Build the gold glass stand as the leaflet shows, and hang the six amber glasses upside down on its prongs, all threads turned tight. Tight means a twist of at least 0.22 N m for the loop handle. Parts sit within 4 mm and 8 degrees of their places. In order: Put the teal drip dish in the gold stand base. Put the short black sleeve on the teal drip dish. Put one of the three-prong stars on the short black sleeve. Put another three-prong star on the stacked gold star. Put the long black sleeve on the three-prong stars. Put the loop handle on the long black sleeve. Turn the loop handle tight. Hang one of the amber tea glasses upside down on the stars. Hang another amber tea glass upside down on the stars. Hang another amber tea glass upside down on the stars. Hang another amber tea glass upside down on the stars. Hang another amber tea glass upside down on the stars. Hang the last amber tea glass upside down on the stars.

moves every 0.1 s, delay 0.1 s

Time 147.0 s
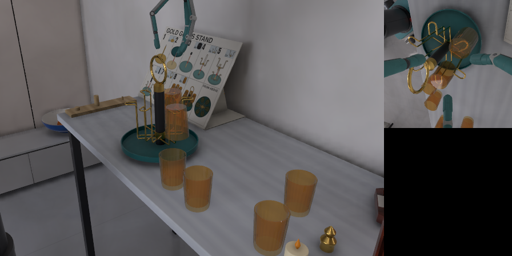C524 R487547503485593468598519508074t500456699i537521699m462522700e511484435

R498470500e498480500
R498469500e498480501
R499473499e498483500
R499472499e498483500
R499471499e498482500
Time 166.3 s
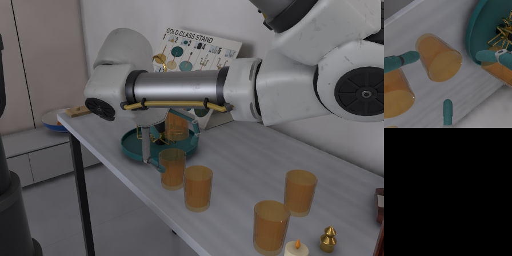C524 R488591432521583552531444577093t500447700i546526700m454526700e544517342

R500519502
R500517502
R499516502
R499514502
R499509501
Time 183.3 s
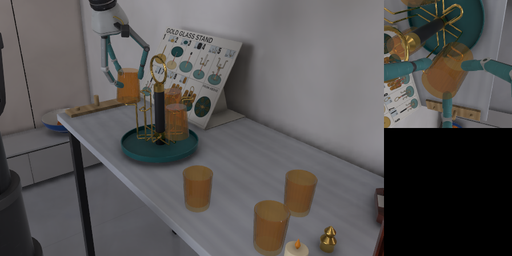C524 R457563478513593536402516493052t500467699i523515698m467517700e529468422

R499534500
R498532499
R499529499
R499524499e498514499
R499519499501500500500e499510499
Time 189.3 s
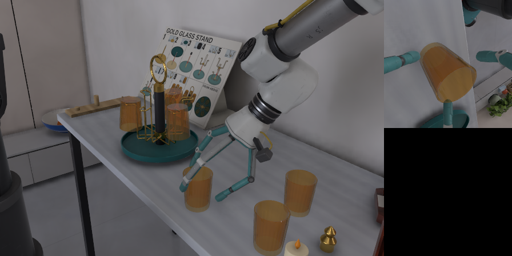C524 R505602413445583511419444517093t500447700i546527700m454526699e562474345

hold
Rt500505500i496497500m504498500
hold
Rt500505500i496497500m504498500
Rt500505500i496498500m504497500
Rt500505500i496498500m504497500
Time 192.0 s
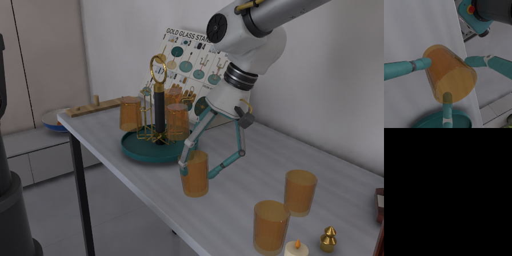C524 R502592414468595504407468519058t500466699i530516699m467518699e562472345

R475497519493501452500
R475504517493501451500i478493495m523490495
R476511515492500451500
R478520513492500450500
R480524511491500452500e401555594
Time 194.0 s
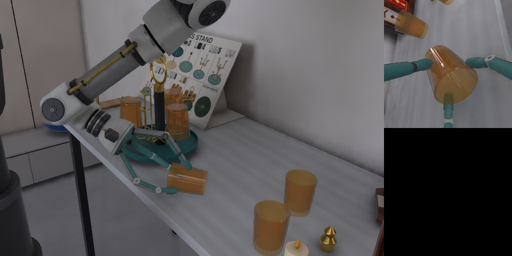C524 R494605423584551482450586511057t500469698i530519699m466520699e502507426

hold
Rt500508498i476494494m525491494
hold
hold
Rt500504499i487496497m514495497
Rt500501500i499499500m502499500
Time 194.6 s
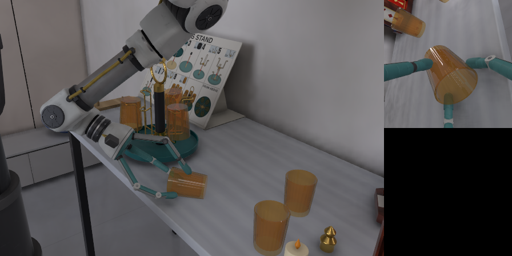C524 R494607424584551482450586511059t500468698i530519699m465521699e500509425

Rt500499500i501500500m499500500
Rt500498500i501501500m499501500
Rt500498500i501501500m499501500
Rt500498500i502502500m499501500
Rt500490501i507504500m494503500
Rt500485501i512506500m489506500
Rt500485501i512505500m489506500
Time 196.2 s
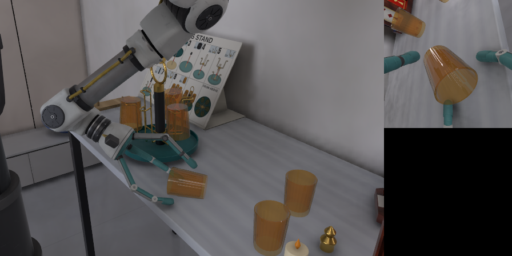C524 R494607423584551482450586511093t500447699i546526699m453527700e500509425

R497475500
R496461500502501501500e511469513
R499454500505503507500e524453514
R506457498511507517500
R514466496516512527500e582448473
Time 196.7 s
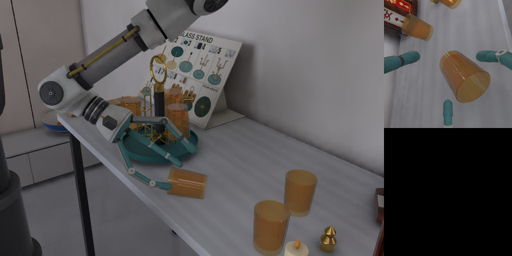C524 R493594424580557483445582516093t500447699i546526699m453527700e508496428

R520474495520516535500
R523480495521519538500
R524484495520521540500
R523488495518522540500
R524491495516522541500
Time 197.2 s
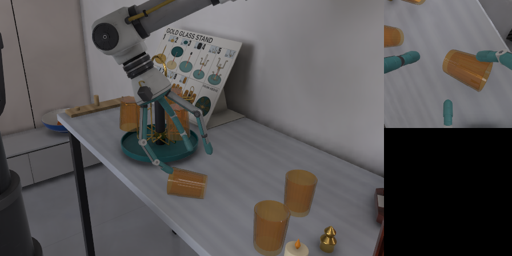C524 R500589422537592488422537551093t500447699i546526699m453527700e547479398

R524495495514523541500
R525498496512523542500
R524503496510523542500
R523509497507523542500
R521513497504523541500e503498440
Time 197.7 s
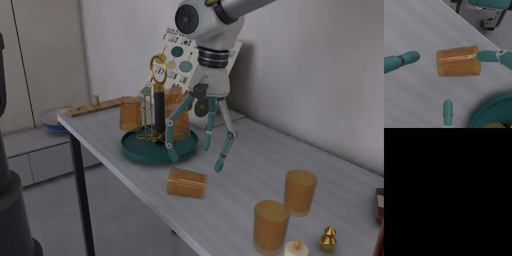C524 R505590420484599500434489574093t500447699i546526699m453527700e562473359

R520517498501521539500e499509464
R518518499500519538500e497520481
R515518499498517536500e496527497
R512517499497515535500e494533508
R508512500498512529500e494532514
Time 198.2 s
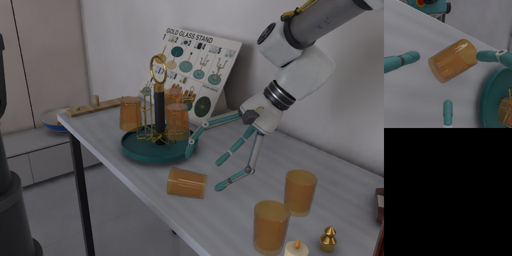C524 R510596420437577511470463588093t500447699i546526699m453527700e562476344

R504508501499509523500
R501504501499505514500
hold
hold
R498499499500500501500
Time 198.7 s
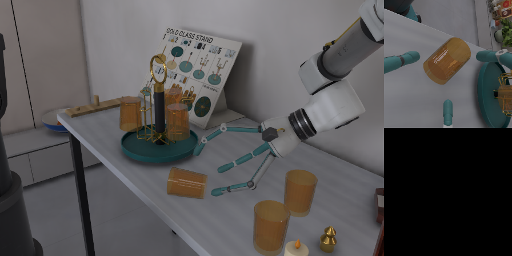C524 R512598420421559517489460591093t500447699i546526699m453527700e560485348

hold
hold
hold
R494503500t500505500i496498500m504498500
R489507502i495497500
R485511503t500505500m504498500
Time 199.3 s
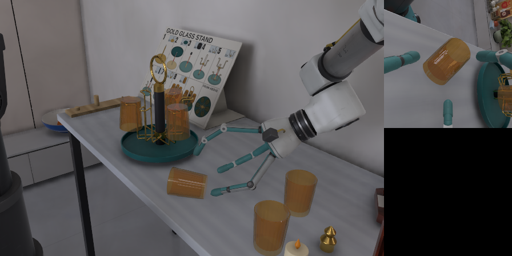C524 R511598420421559517489459591091t500448699i545526699m454526700e560486348

R485513503500499500500t500504500i496498500m504497500
R485514503t500504500i495497500m505497500
R485514502t500516498i480488497m520488497
R486512502t500504500i496498500m505498500
R488510501t500495501i506503501m495503501
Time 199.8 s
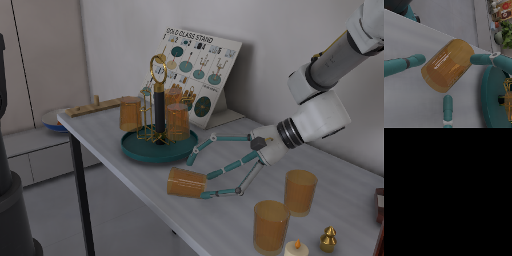C524 R506604422420558516488459591066t500460699i533519699m466520699e558490352

R491507501t500491501m489504501
Rt500496500m494502500
Rm499501500
Rm501500500
hold
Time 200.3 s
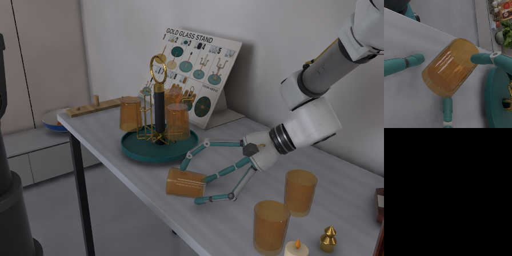C524 R503607422421559516488459591078t500455699i539522700m460523700e558492353

hold
hold
hold
Rt500505500i495498500m504497500
hold
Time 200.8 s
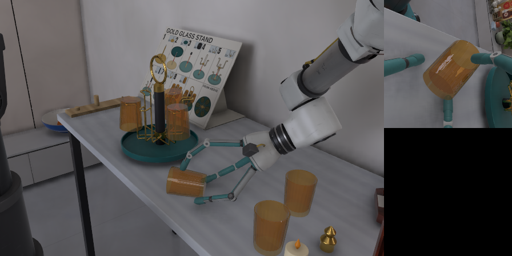C524 R503607422421559516488459591077t500455699i539522700m461523700e558492353

Rt500505500i495498500m504497500
Rt500505500i496497500m501500500
Rt500505500i496497500
Rt500505500i496497500
Rt500505500i499500500
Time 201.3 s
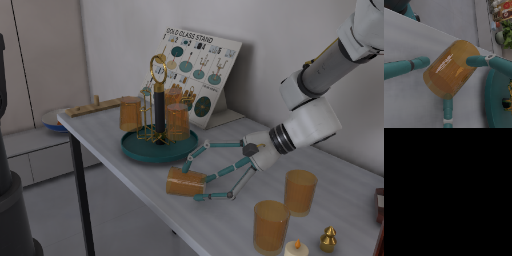C524 R503607422421559516488459591063t500464699i532518700m464521700e558492353

Rt500505500
Rt500505500
Rt500503499i494496499m505497499
Rt500508498i486491497m515492497
Rt500514496i479487494m523487495
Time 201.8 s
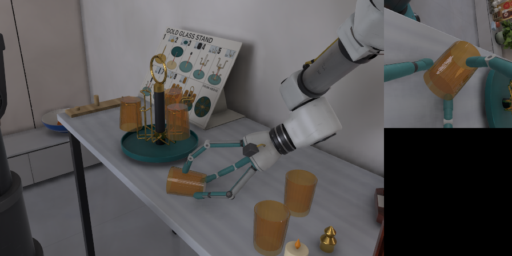C524 R503607422421559516488459591058t500469699i530518699m465520699e558492353

Rt500516496i478487494m523487495
Ri479488494
Rm521486495
Ri480489495
hold
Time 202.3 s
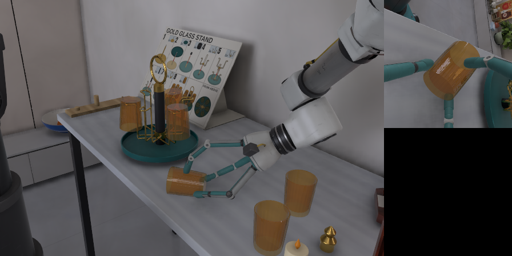C524 R503607422420558516489459591055t500470699i528517698m467521699e558492353

hold
R499491499
R498479500
R498460500499501497500e509472484
R497443501498501496500i487493497m521484494e511462477
R496427502496502494500t500516496i492497498m521483494e511454471
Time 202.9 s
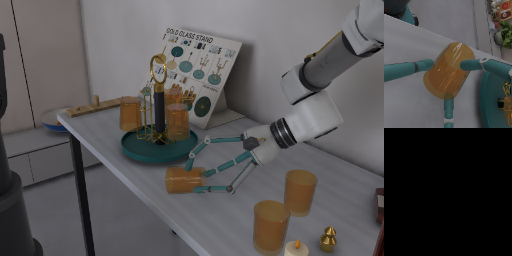C524 R503602422421559516489460591050t500470699i521513697m467521699e559489351

R495419503494502493500
R494414503493503493500m520482494
R493413503493503493500t500515496i492496498m519482494
R493412504492503492500
R494412504492503492500
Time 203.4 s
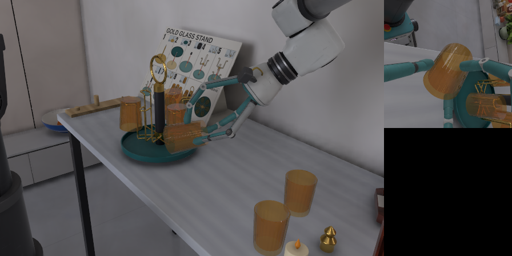C524 R502572423427567514488468594050t500470698i521513698m466520699e562471337

R494412504492503492500m519482494
R493414506492504492500
R488418515491505490500
R481425527489506487500t499514497i494495499m519482495e505484534
R471444546487508483500
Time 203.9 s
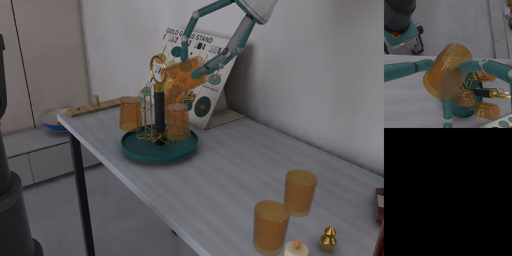C524 R501538426436577509490480597050t500470698i521514698m465519699e561463331

R463464561486509481500t499515496i495496499m519482494e501481597
R457482571485510479500
R455491576486511478500
R454494576487512478500t499515496i497496499m519482494
R453497576488512478500e450477618
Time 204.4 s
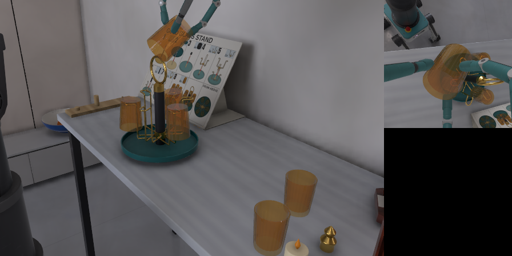C524 R489524448459591498499501600050t500470698i521513698m465519699e561456369

R452498576489512477500e438475610
R453498576490512477500e425477604
R453499576490512476500e412480596
R454503575491512476500t499515496i497497499m519481494
R456516570492511476500
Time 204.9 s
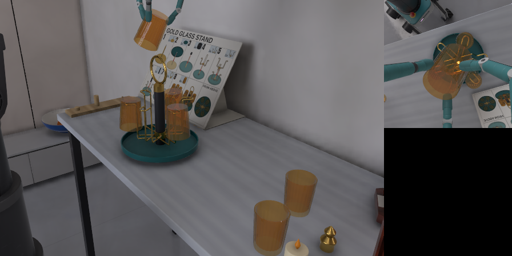C524 R474524479487598486518516597050t500470698i521513698m465519699e536446415

R460532563493511476500
R470553546494509479500
R480567530496508483500e421543533
R491573513497505487500e445546518
R499569503499504490500e463542510
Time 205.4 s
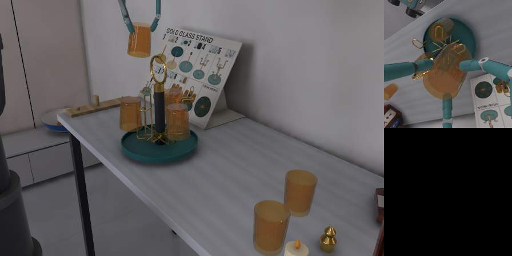C524 R462538502514595474538519591050t500470698i521513698m465519699e495453441

R505553494
R507535489
R506517489
R504507492
hold
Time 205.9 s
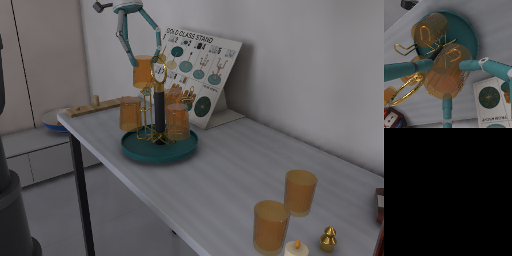C524 R463559501522593472542517589050t500470698i521513698m465519699e489465443

hold
hold
hold
R498506497
R498515495501500501500
R498526494
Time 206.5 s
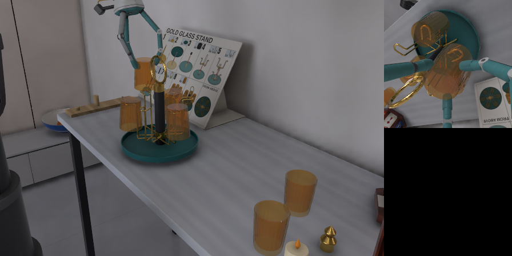C524 R464559501521594472542517589050t500470698i521513698m465519699e490465442

R499531496
R499532497
R499530499t499515497i498497500e490520500
R498527499e489517500
R499523499e490515500
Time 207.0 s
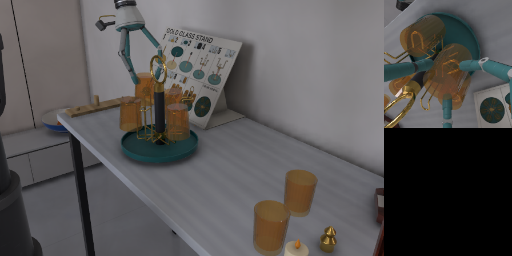C524 R464571499520594473542517589050t500470698i522513698m465519699e490472442

R499518499e491512500
R499513499
R499507499
R499503499
hold
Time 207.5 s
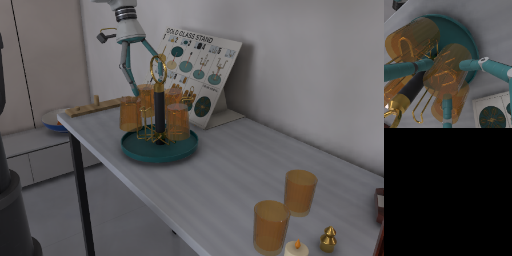C524 R464579499520594473542517589050t500470699i522513699m465519699e487477442

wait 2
Rt499511497i498498499m514486496
Rt500504499i499499500m505495499
Rt500499500i501500500m499500500
Rt500499500i501501500m499500500
Rt500498500i502501500m499500500
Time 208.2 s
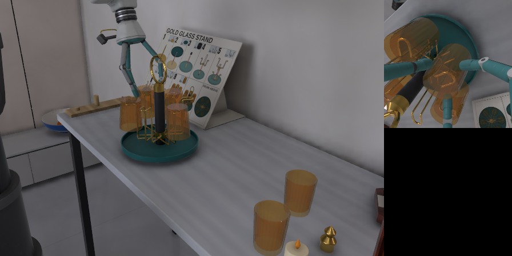C524 R464580499520594473542516589052t500469699i522513699m465520699e487477442

Rt500498500i503502500m498501500
Rt500494500i507504500m495503500
Rt500490501i514508501m492505500
Rt500491501m495503500
Rm499501500
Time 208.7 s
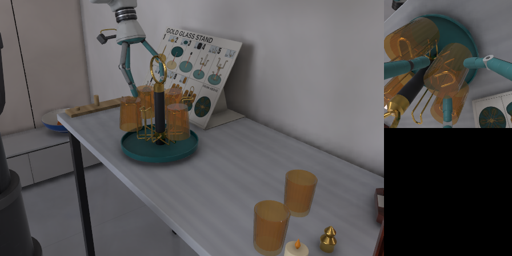C524 R464580499520594473542516589068t500461699i531518699m459523699e487477442

Rm503499500
Rm504498500
Rm504498500
hold
hold
R499490500t500497500i503501500m498501500
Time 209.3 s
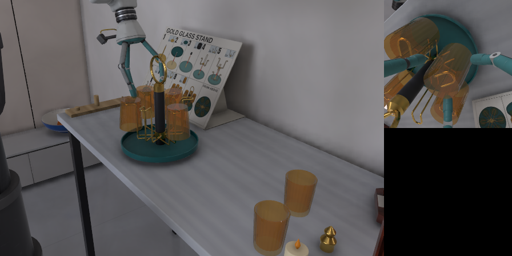C524 R464580499520594473542516589075t500456700i538522700m461522699e487477442

R500480501t500491500i508504500m493504500
R504464499500502500500t500491500i508504500m493504500
R511456493500504501500m495503500
R527458480500508501500e547469490
R543467465499512502500e564472481
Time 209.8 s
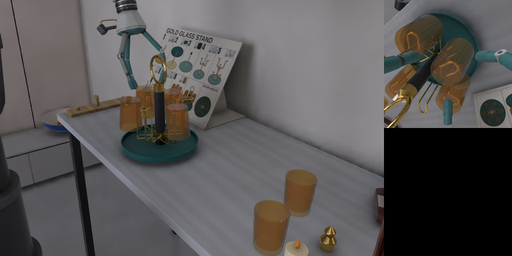C524 R466569499519594473544516588093t500447700i546526700m454526699e495469441

R555478453498516502500e574477471
R560484447497518502500e575482463
R561489445496518502500e569486461
R561491445496518501500
R560495445495518501500
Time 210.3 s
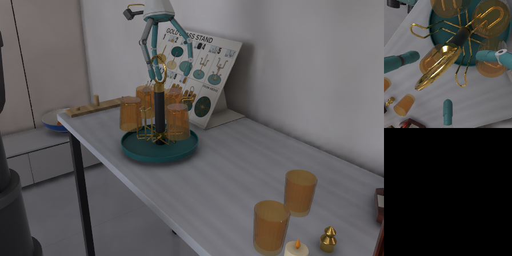C524 R485561482512594468560519578093t500447700i546526700m454526699e519461430

R560496446495518500500
R560498446495518500500e549496451
R561499446495518500500e545496450
R561499445495518500500e542497447
R561500444494518500500e537497446
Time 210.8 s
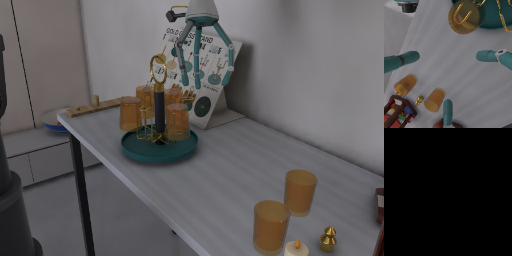C524 R512560458501592461578524557093t500447700i546526700m454526699e545458405

R561503445494518500500
R561508446494518499500
R559517448494517499500
R556527449493517499500
R553537452493517498500e511517473
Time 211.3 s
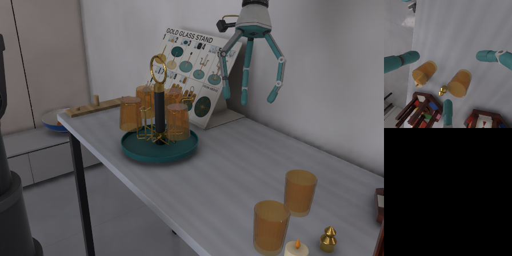C524 R533563437491589455589527537093t500447700i546526700m454526699e555459388

R550543455492516498500e507522480
R546544459493515498500e503521489
R541541463494513498500e502524491
R533532470495511498500e500518496
R523523478497508498500
